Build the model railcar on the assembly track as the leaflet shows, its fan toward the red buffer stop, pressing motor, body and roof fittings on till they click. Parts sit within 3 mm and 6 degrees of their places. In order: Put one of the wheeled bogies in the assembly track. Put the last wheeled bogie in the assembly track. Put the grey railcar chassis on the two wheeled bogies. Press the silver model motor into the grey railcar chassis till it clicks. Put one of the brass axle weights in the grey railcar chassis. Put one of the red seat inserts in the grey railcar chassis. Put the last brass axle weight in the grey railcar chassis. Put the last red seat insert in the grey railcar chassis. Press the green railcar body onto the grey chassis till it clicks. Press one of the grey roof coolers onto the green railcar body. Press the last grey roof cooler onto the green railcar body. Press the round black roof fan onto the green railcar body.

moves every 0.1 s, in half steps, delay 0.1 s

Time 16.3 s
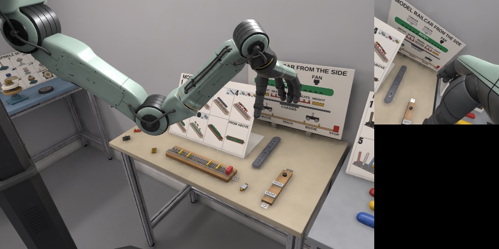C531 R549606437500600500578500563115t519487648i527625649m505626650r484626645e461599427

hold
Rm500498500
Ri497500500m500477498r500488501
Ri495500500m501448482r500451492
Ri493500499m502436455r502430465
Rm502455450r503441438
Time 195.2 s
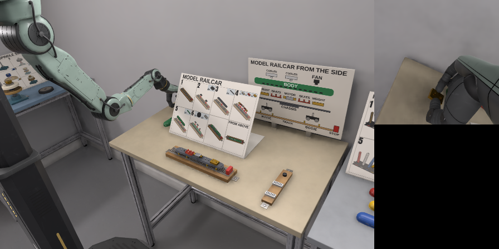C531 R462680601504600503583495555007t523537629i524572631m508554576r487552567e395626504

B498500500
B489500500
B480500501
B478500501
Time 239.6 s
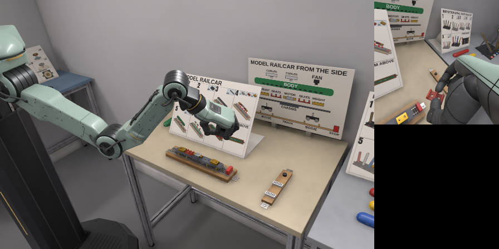C531 R509636446496597526600505496007t522537628i524572631m508554576r486552567e416633449

R490536522501464502500t501502499i500497498r500500501
R488536521501464502500t501503499m500500501r500499501
R488536520501464502500i501496498
R488536520501464502500
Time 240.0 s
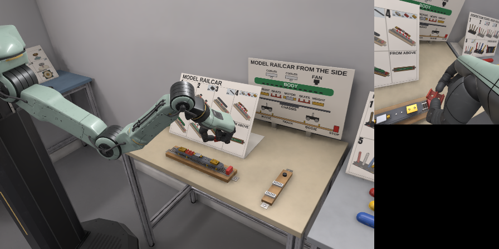C531 R506645451487596524597507524007t523537629i524572630m508554577r486551568e415633448

R488536521501464502500
R489536524499464502500t500504498i500496498
R489536524499464502500m500500499
R488534521499464502500r500501499
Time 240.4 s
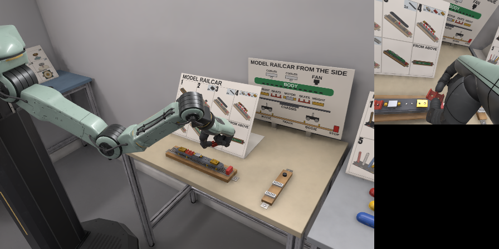C531 R503653456480596519586509550007t522537629i524572630m508554577r486551568e416632449

R488536521499464502500
R489536524499464502500
R487538523499464504500
R487538523499464502500
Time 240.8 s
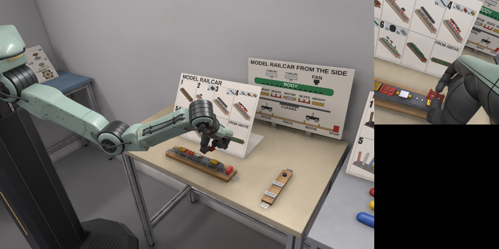C531 R500661460473596511569511572007t522537629i524572630m508554576r486552567e419629451

R490538522499468502500
R491536518498472501500
R492530512498478499500
R493524509500486500500
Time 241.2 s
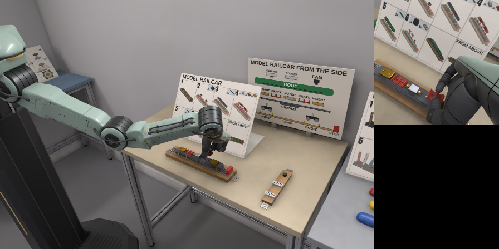C531 R497669464471596504551512585007t522537629i524572630m508554576r486552567e421627453

R496514505500494500500t500503499
R499504502500498500500t500502499i500498499m500500501r500499501
Rm500500503r500498503
Rm500499504r500498504
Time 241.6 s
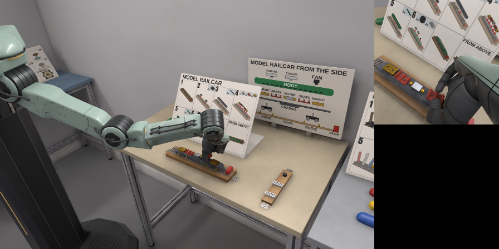C531 R497671465471596504548512587007t522537629i524572630m508553577r486551569e421627454

R500500500499502502500m500499504
R500502500501504513500
R499502502502508521500
R501502504503508520500
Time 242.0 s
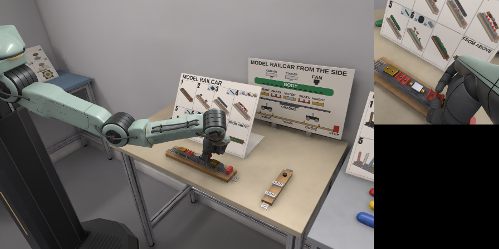C531 R497671465462592505550516585006t522537629i524572630m508552581r486550571e424621453

R501502502502504513500
R499500502501502511500m500500501r500500501
R502500501501504511500
R502502501502504509500
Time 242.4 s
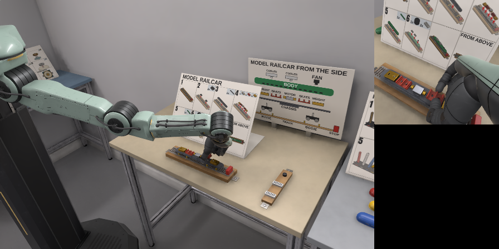C531 R496671466453588508551520584006t522537629i524572630m508552582r486550572e428609453

R498502499500504506500e516446494
R498506499
R500504500
R500504500e502498501
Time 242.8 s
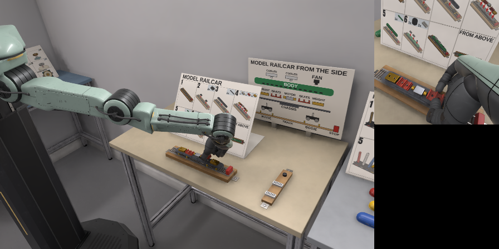C531 R496672466450586509552521583006t522537629i524572630m508552582r486550572e430603452

Re504490499
hold
hold
hold
hold
